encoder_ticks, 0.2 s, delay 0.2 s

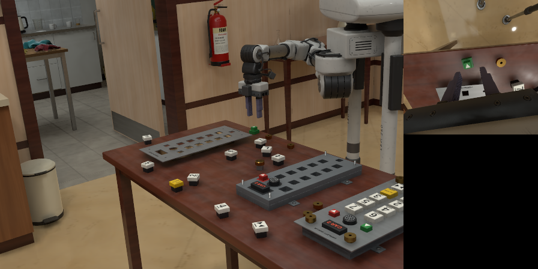R joints 99 97 -72 140 -71 95 6, 502 -135 80, 0 1 -100, -61 80 1, 38. Torso joints 570. Base. Camera 781 1646 585, -4 -95 -30, -99 7 -8
3170,3156,1225,3639,1236,3133,2116,38,570,0,0,2048

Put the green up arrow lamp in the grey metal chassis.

3178,3158,1193,3650,1210,3111,2107,38,570,0,0,2048
